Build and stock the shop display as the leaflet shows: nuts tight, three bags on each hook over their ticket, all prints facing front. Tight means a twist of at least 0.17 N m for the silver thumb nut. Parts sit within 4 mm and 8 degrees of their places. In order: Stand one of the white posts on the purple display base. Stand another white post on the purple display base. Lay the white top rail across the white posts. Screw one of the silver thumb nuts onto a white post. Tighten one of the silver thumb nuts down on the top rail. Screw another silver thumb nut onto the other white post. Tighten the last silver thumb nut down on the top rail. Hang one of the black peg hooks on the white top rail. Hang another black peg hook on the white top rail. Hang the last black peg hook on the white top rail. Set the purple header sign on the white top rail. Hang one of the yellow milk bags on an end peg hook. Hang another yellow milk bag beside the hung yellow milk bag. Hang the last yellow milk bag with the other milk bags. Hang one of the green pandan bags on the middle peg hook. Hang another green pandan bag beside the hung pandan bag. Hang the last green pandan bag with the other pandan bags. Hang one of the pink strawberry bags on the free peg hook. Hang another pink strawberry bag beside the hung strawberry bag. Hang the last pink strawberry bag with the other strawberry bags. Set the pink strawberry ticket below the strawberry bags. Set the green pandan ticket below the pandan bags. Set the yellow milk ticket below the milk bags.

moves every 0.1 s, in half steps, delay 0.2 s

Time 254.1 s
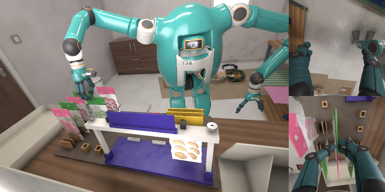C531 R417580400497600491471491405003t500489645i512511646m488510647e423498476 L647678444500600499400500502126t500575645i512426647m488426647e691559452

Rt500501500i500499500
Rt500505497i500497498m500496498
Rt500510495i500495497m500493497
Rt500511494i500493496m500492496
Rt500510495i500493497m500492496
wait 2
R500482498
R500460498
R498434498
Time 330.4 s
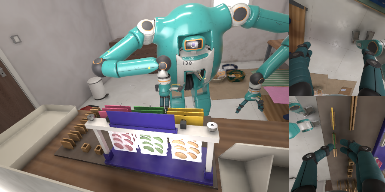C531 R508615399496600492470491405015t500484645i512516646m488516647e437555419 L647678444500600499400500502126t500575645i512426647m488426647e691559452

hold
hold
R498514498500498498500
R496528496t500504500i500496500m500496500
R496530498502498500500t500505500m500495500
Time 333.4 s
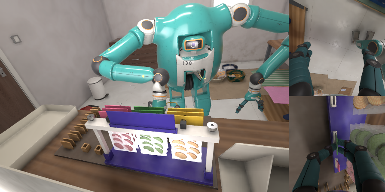C531 R493614359482591464473460412000t500492645i512508646m488507646e439551415 L647678444500600499400500502126t500575645i512426647m488426647e691559452

hold
R500502500
R500504500504500500500
R502506500
R502504500
R502504502
R502504502
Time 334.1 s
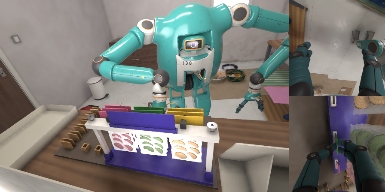C531 R494615359482592465474461412000t500492645i512508646m488507646e439552415 L647678444500600499400500502126t500575645i512426647m488426647e691559452

R502504500500498498500
R500504500500498496500
R498502500498498494500
R498502500498498494500
R498502500498498494500
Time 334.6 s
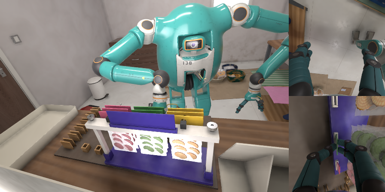C531 R494616359484592465474462412000t500492645i512508646m488507646e438552416 L647678444500600499400500502126t500575645i512426647m488426647e691559452

hold
hold
hold
R498502500498500502500t500507497i500494498m500495498
R498502496492502503500t500506497i500495498
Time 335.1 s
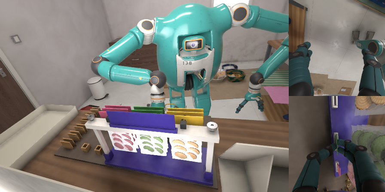C531 R494616359488592464473462412000t500492645i512508646m488507646e437552418 L647678444500600499400500502126t500575645i512426647m488426647e691559452

R498504496486502503500t500505498i500496499m500496499
R498508496482500505500m500496499
R498508496482500505500t500504499
R498506496484500505500m500496498e500506502
R498504496488500505500t500503499
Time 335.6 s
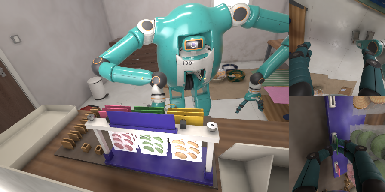C531 R493617358484587454474451417000t500492645i512509647m488508647e437554419 L647678444500600499400500502126t500575645i512426647m488426647e691559452

hold
Ri500496498
hold
Ri500495498
Rt500501499i500497499m500498499
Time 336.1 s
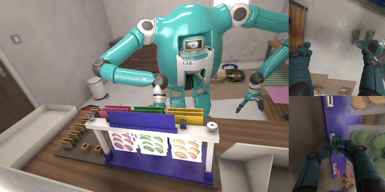C531 R493618357482584448475445420000t500492645i512509647m488509647e437555419 L647678444500600499400500502126t500575645i512426647m488426647e691559452

Rt500499500i500499500m500499500
Rt500498500i500501500m500501500
Rt500497500i500503500m500503500
Rt500496500i500504499m500504499
Rt500495500i500504499m500504499
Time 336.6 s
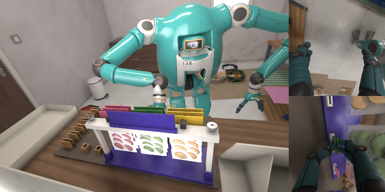C531 R493618357482584448475445420003t500490645i512511648m488511648e437555419 L647678444500600499400500502126t500575645i512426647m488426647e691559452

hold
Ri500501500m500501500
hold
hold
Ri500499500
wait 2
R502484502
R503470508
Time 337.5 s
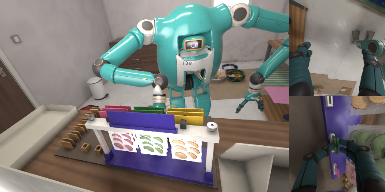C531 R493618357482584448475445420011t500485645i512514647m488514647e437555419 L647678444500600499400500502126t500575645i512426647m488426647e691559452

R508464525
R517468541504500498500t500498501i500502500m500502500
R535474550512500495500
R549482553522500493500t500498500
R559488554531500490500
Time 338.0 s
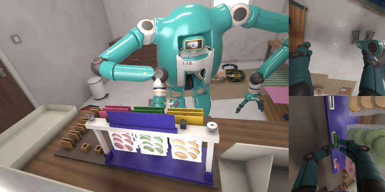C531 R496610364483585450475447419013t500484646i512514647m488515647e436552418 L647678444500600499400500502126t500575645i512426647m488426647e691559452

R561490552533500490500e532502466
R561492550533500490500e534504466
R561496550533500488500e536510470
R558506556531500490500
R554516560527500492500
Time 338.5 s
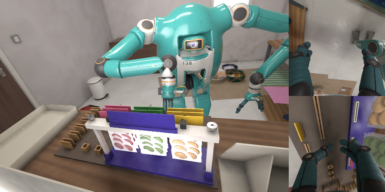C531 R510608378490595472472470409015t500483645i512515647m488516647e443553412 L647678444500600499400500502126t500575645i512426647m488426647e691559452

R540526555518500493500
R527532546
R514528535504500498500
R509518523
R503510510
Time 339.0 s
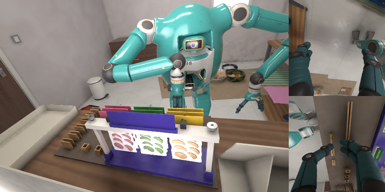C531 R522614394497600492471491405015t500483645i512515647m488516647e451562409 L647678444500600499400500502126t500575645i512426647m488426647e691559452

hold
hold
hold
R500514498
R498528498500500502500t500504500i500495500m500495500
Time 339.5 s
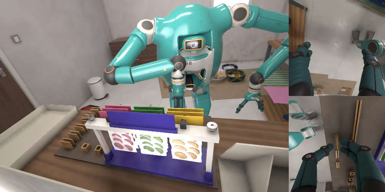C531 R523616395497600492471492405015t500483645i512515647m488516647e451563409 L647678444500600499400500502126t500575645i512426647m488426647e691559452

R498530498t500505500m500494500
R498522498i500495500
R500514500t500505500i500494500m500494500
R500506500498500500500t500505500i500494500m500494500
Ri500494499m500494499
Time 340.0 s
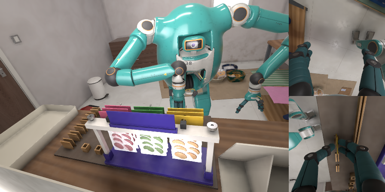C531 R523622395496600492471492405005t500488645i512510647m488510647e451565411 L647678444500600499400500502126t500575645i512426647m488426647e691559452

Rt500501500i500498499m500498499
Rt500503498i500497498m500497498
Rt500507497i500495498m500495498
R500498500t500509496i500493497m500494497
R500486498
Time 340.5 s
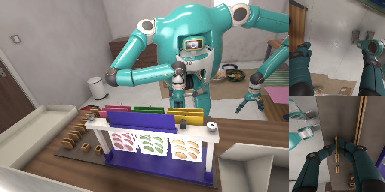C531 R523622395496600492471491405000t500490645i512507647m488507647e451566411 L647678444500600499400500502126t500575645i512426647m488426647e691559452

R499472492m500493497
R494460472
R489458449496500502500
R495466424487502507500
R502480406479502513500e528474466
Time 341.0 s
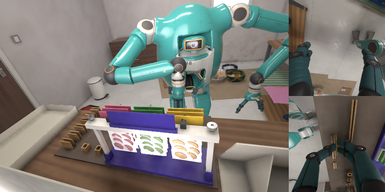C531 R521614389496599490471489405000t500491645i512507647m488506646e451561409 L647678444500600499400500502126t500575645i512426647m488426647e691559452

R507490398473500514500e536478464
R507494398471500514500e538484470
R506496410475500512500
R503500424481500509500
R498510440488500505500
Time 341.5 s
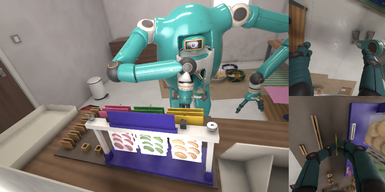C531 R523611365485595471472468409000t500491645i512507647m488506646e458556402 L647678444500600499400500502126t500575645i512426647m488426647e691559452

R493514451492500503500
R490514463
R492512473
R495508486
hold
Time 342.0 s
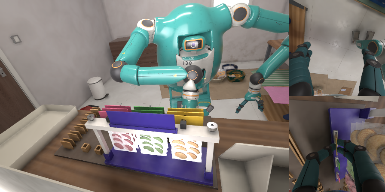C531 R521613351482591464473460412000t500491645i512507647m488506646e463556399 L647678444500600499400500502126t500575645i512426647m488426647e691559452

hold
hold
R500502500500500498500
R500506500504500494500
R500508500506498494500
R500506500506498496500
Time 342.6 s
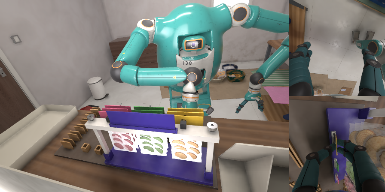C531 R521614350482591464473460412000t500491645i512507647m488506646e463556399 L647678444500600499400500502126t500575645i512426647m488426647e691559452

R502506502i500493497m500494498
R502504502
R502504502
R502504500498500498500
R500504500498498494500
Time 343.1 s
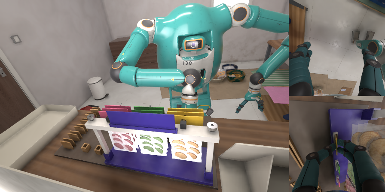C531 R522616350485593467473464411000t500491645i512507647m488507647e462557400 L647678444500600499400500502126t500575645i512426647m488426647e691559452

R496504500499498492500
R496502500498498494500
hold
hold
hold
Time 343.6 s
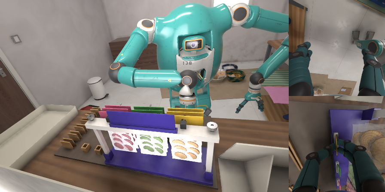C531 R521616350490593466472464411000t500491645i512507647m488507647e460558401 L647678444500600499400500502126t500575645i512426647m488426647e691559452

R500502498496500502500t500507497i500494498m500495498
R500502496490500505500t500506497i500495498m500496498
R500504496484502507500t500505498i500496499m500497499
R500506496480502507500t500504498e502504498
R500508496480500507500m500497499
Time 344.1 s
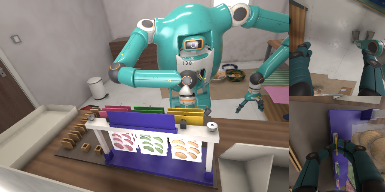C531 R521617349488592462473461412000t500491645i512507647m488507647e460558401 L647678444500600499400500502126t500575645i512426647m488426647e691559452

R498506494484498507500t500503499
R498504496488500505500
hold
Rt500503499i500496498
hold
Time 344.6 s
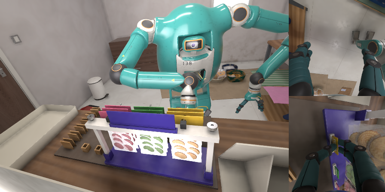C531 R521618348483584448475446420000t500491645i512508648m488508647e460560402 L647678444500600499400500502126t500575645i512426647m488426647e691559452

hold
Rt500501500i500497499m500498499
R500500500t500499500i500499500m500499500
Rt500498500i500501500m500501500
Rt500497500i500503500m500503500
R500500498t500496500i500504499m500504499
Rt500496500i500504499m500504499
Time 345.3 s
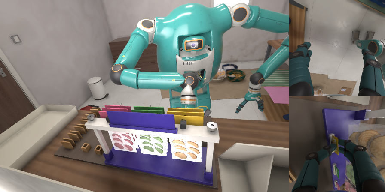C531 R521618348483584448475445420002t500490645i512509648m488509648e460560402 L647678444500600499400500502126t500575645i512426647m488426647e691559452

Ri500504500m500505500
Rt500499500i500503500m500503500
R500496502t500500501i500501500m500501500
R502484504
R503470510t500495501i500504500m500504500
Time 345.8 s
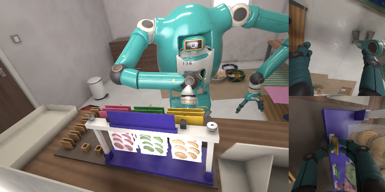C531 R521618348483584448475445420011t500485645i512514647m488514647e460560402 L647678444500600499400500502126t500575645i512426647m488426647e691559452

R506462530t500490500i500509499m500509499
R507458551504500498500t500491500
R490452563514500495500m500506500e471474508
R471444568523500491500i500503500e455460515
R459438571529500492500
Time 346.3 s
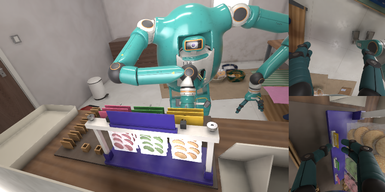C531 R522609356484585450475447419027t500477646i512521646m488521646e457556402 L647678444500600499400500502126t500575645i512426647m488426647e691559452

R455438573531500492500
R455436571531502490500
R455438573533502490500
R455438571533500490500
R457440569531500490500
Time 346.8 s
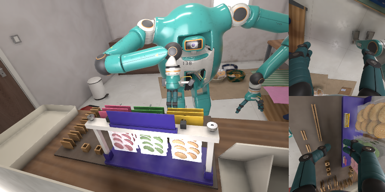C531 R511592376491596473471471409030t500476646i512523646m488523647e442544410 L647678444500600499400500502126t500575645i512426647m488426647e691559452

R462448560527500492500
R469458550522500493500
R478470537516502495500
R486480523512502497500
R493490510
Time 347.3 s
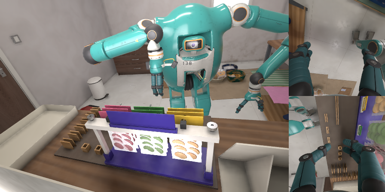C531 R501579393499600495471495405030t500476646i512523646m488523647e431534420 L647678444500600499400500502126t500575645i512426647m488426647e691559452

R498496502
hold
hold
hold
hold
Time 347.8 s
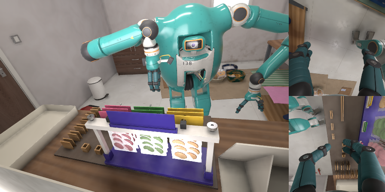C531 R499577395499600499470499405030t500476646i512523646m488523647e431533421 L647678444500600499400500502126t500575645i512426647m488426647e691559452

hold
hold
hold
hold
hold
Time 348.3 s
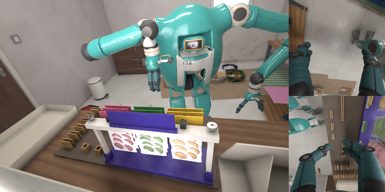C531 R499577395499600499470499405030t500476646i512523646m488523647e431533421 L647678444500600499400500502126t500575645i512426647m488426647e691559452

done
